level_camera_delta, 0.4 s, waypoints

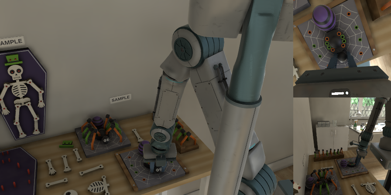R 58 816 830, -3 98 20, 99 1 10, 29. Base. Camera 846, 1 52 85, 100 -2 0

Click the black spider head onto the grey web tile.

R500512502500500500472 B500500500
